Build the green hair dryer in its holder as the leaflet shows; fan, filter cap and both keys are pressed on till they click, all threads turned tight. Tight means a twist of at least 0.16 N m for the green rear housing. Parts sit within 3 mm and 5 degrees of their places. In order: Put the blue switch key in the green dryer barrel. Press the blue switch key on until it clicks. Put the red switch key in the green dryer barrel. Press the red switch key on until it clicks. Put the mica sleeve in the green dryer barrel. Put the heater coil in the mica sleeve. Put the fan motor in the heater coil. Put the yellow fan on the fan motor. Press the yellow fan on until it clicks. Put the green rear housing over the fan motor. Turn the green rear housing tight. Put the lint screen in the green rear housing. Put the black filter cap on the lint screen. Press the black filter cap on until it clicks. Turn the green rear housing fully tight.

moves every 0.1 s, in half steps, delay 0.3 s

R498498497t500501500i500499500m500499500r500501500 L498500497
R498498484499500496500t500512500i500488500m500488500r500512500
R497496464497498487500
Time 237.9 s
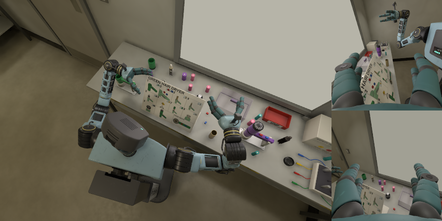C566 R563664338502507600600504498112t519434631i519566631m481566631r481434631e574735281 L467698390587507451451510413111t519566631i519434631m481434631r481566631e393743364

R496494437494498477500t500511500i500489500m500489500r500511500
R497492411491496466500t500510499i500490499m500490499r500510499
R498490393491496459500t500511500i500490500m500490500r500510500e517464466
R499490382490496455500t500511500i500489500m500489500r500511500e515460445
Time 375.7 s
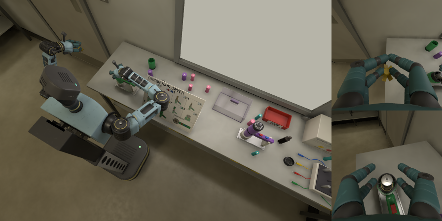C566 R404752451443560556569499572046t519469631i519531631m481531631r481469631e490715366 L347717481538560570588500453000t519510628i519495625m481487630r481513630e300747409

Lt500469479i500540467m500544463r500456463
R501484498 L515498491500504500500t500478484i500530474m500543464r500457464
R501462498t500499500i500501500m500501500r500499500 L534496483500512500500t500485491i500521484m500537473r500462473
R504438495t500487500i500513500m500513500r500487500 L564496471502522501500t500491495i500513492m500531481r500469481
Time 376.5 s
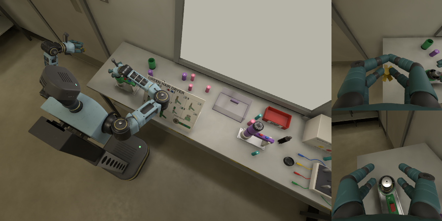C566 R404745451443560556569499572057t519463632i519536631m481536631r481464631e491713366 L353716478543560567584500446000t519507626i519498622m481488630r481512630e301747410

R602438443502532501500 L626494447501548498500t500499500i500499501m500513495r500487495e528486542
R608442438500534500500 L626498447501550498500t500483490i500523486m500531481r500469481e533488542
R611442437500536500500 L622504449500550497500t500470480i500539469m500544465r500456464e539492538
R611444437500536500500 L617516452498550499500t500475483i500533472m500543464e542500531
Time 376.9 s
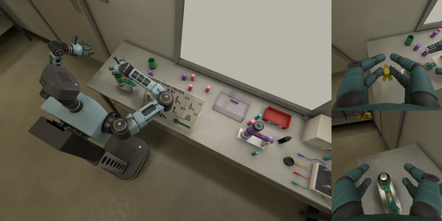C566 R414733446449559562577499564074t519455631i519545631m481544631r481455631e497707361 L373716470558561555568501427011t519516630i519488627m481486630r481514630e303745415

R610444439500538500500 L611528453498550499500t500482489i500525481m500540469r500459469e547508522
R610444439500536500500 L606542456500548500500t500488493i500518488m500534477r500465477e544516512
R611444437500536500500 L600554457501548498500t500493497i500510494m500527484r500472484e544522502
R614448437500538500500 L594568462501548498500t500499500i500502499m500519491r500481491e541526494
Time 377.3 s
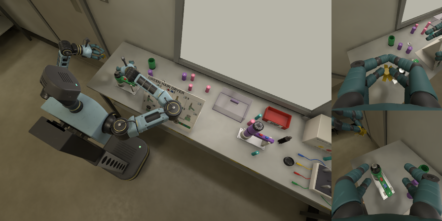C566 R432724436462559572588499548074t519455631i519545631m481544631r481455631e506702345 L393717461571560537546500411000t519507625i519498622m481488630r481512630e309743421

R614454437500538500500 L587578464501546498500t500505503i500493503m500510496r500490496e537528489
R617462437500538500500 L572576470498540499500t500510504i500486506m500502499r500498499e531526486
R618470435500538500500 L554564477498532499500m500502499
R621480435500538500500 L535544485500522500500t500492496i500511495m500522489r500477489
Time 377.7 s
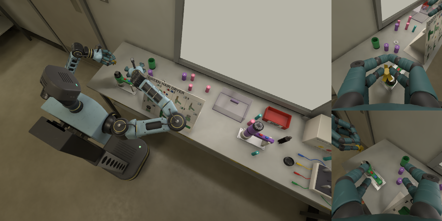C566 R451715426477558578596499528074t519455631i519545631m481544631r481455631e510698327 L409726454578560517521500402000t519508626i519497623m481487630r481513630e316746422

R619492434500538500500 Lt500476485i500532477m500538473r500461473
R621502435498538499500 Lt500470481i500539468m500544464r500456464
R621508435498538499500 Lt500480486i500528475
R621514435498538499500 Lt500486492i500521485m500538473r500463473
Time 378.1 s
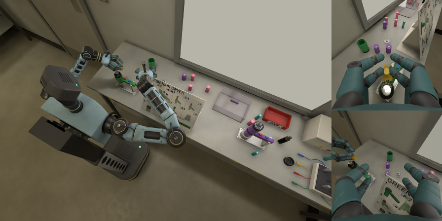C566 R470710415494558582600500507074t519455631i519545631m481544631r481455631e509697308 L418736450580560502503500400002t519511628i519492626m481487630r481513630e321750420

R621516435500538500500 Lt500491496i500513492m500531481r500469481
R618518435500538500500e457506422 Lt500497499i500505497m500523488r500477488
R618516435500538500500 Lt500503502i500497502m500515494r500485494
R617516437500536500500 Lt500509504i500488505m500505498r500495498
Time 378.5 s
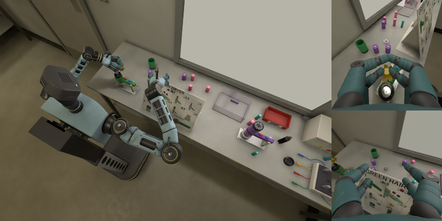C566 R490712404511558581599500486074t519455631i519545631m481545631r481455631e504697290 L419737450580560502502500400000t519507625i519498622m481488630r481512630e321750420

R612516439500536500500 Lt500510504i500486506m500502499r500498499
R599514446498532499500 Lt500501500i500499500m500513494r500487494
R578510457498526499500 Lt500482491i500523486m500531481r500469481
R551506471500516497500 Lt500470480i500539468m500544464r500456464
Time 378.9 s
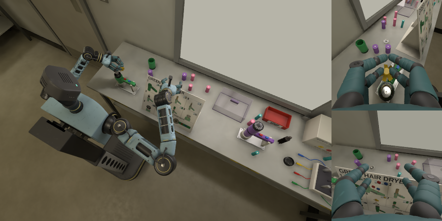C566 R510715394527558577594500466074t519455631i519545631m481545631r481455631e496698277 L419737450580560502502500400004t519513629i519492626m481486630r481514631e321750420

Lt500475484i500534473
R508500493500504500500 Lt500482488i500524481m500540469r500460468
R500498497500502500500 Lt500488493i500517489m500534477r500466477
Lt500493497i500509495m500527485r500473484
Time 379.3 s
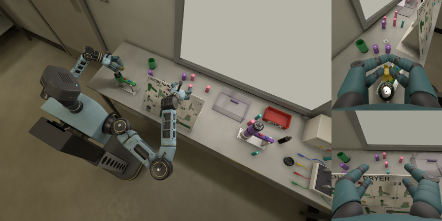C566 R523716387538558573589500454074t519455631i519545631m481545631r481455631e492698272 L419737450580560502502500400000t519507625i519498622m481488630r481512630e321750420

Lt500499500i500501500m500519491r500481491
Lt500505503i500493504m500510496r500490496
Lt500510504i500485506m500502499r500498499
Lm500502499
Lt500492496i500510495m500522489r500477489
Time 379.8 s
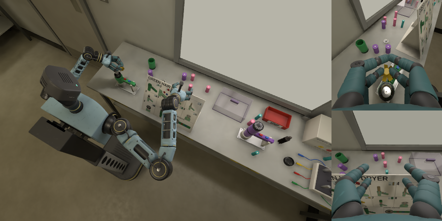C566 R524717386539558572588500453074t519455631i519545631m481545631r481455631e491697272 L419737450580560502502500400000t519509627i519497623m481487630r481513630e321750420

Lt500475485i500532477m500538473r500461473
Lt500470480i500540468m500544464r500456464
Lt500480486i500528476
Lt500486492i500521485m500538473r500463473
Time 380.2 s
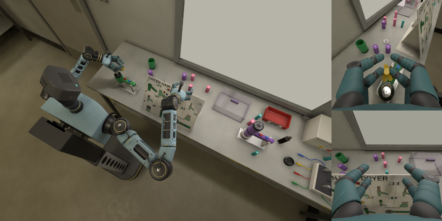C566 R524717386539558572588500453074t519455631i519545631m481545631r481455631e491697272 L419737450580560502502500400003t519511628i519492626m481487630r481513630e321750420

R494498501 L496500499t500491496i500513492m500531481r500469481
L494500501t500497499i500505497m500523488r500477488
R494498501 Lt500503502i500497502m500515494r500485494
Lt500509504i500488505m500505498r500495498
Lt500510504i500486506m500502499r500498499
Lt500500501i500499501m500513495r500487495
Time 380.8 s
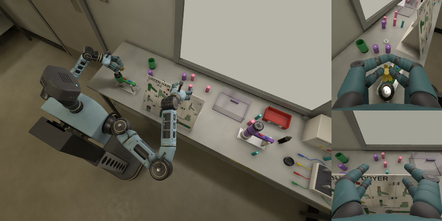C566 R523717387539558572588500453074t519455631i519545631m481545631r481455631e491697272 L418737450580560502502500400000t519508626i519497623m481487630r481512630e321750420

Lt500483490i500523486m500531481r500469481
Lt500470480i500539468m500544464r500456464
Lt500475483i500534472r500457463
Lt500482489i500524481m500540469r500460468
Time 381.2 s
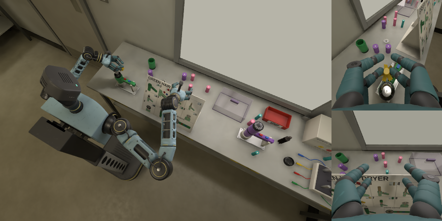C566 R523716387539558572588500453074t519455631i519545631m481545631r481455631e491697272 L418737450580560502502500400012t519516630i519487628m481486630r481514630e321750420

L496500499t500488493i500517489m500534477r500466477
L486502499t500493497i500509495m500527485r500473484
L471504498t500499500i500501500m500519491r500481491
L457506496t500505503i500493504m500510496r500490496
L448508495t500510504i500486506m500502499r500498499
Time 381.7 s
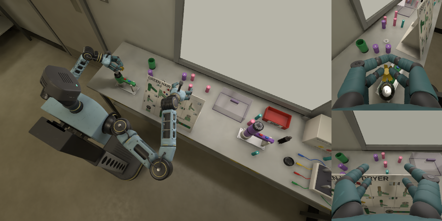C566 R523716387539558572588500453074t519455631i519545631m481545631r481455631e491697272 L418737450580560502502500400000t519507626i519498622m481488630r481512630e321750420

L450508496t500509504r500498499
L458508498t500495497i500507496m500519491r500481491
L473506499t500478487i500530480m500536477r500464476
Lt500469480i500540468m500544464r500456464
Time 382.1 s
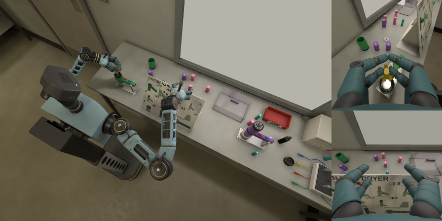C566 R523717387538558572588500453074t519455631i519545631m481545631r481455631e491697272 L413738450580560502502500400003t519512628i519493626m481486630r481513630e316750418

L494506498499500502500t500478485i500529475
L497510498t500484490i500522483m500538471r500461471
L497514498t500490494i500514490m500532479r500467479
L498516499t500495498i500507496m500525486r500475486
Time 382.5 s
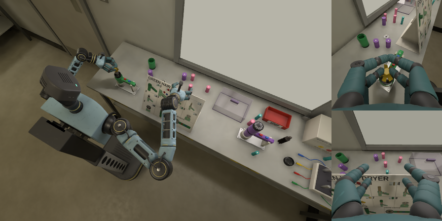C566 R523716387539558572588500453074t519455631i519545631m481545631r481455631e491697272 L407739450580560502502500400000t519507625i519498622m481488630r481512630e311750415

L497516500t500501501i500498501m500516493r500483492
L498516499t500507504i500489505m500507498r500493498
Lt500510504i500485506m500502499r500498499
Lt500505502i500493503m500509497r500491497
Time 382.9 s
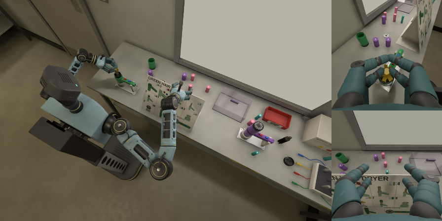C566 R523716387539558572588500453074t519455631i519545631m481545631r481455631e491697272 L407741450579561502502500400000t519508626i519498622m481488630r481513630e310750414

Lt500487493i500517489m500528484r500472484
Lt500472483i500536472m500542468r500458468
Lt500473482i500536470m500543463r500456463
Lt500482488i500525480m500541466r500458466
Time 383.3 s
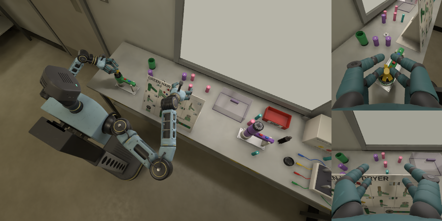C566 R523716387539558572588500453074t519455631i519545631m481545631r481455631e491697272 L407743450579561502502500400013t519516630i519487627m481486630r481514631e310751413

Lt500487493i500517489m500535475r500464475
Lt500493497i500509495m500528483r500471483
Lt500499500i500502500m500520490r500479489
Lt500505503i500494504m500512495r500488495
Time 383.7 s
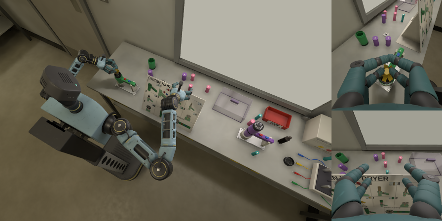C566 R523716387539558572588500453074t519455631i519545631m481545631r481455631e491697272 L407743450579561502502500400000t519508626i519498622m481488630r481513630e310751413

Lt500511504i500485506m500502499r500498499
Lt500509504i500486506m500502499
Lt500493497i500507496m500521490r500479490
Lt500476487i500530480m500537475r500463475
Lt500469480i500539468m500544464r500456464
Lt500479485i500529475m500543465
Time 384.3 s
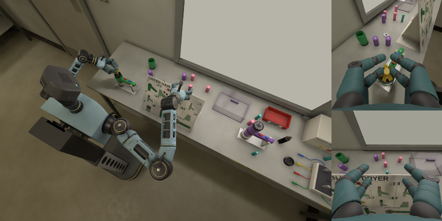C566 R523716387539558572588500453074t519455631i519545631m481545631r481455631e491697272 L407743450579561502502500400012t519516630i519488627m481486630r481514630e310751413

Lt500487492i500519486m500534476r500465476
Lt500504501i500496502m500513493r500486493
Lt500516506i500479509m500495501r500504501
Lt500517506i500476509m500493501r500507501
Lt500513504i500481507m500493501r500507501
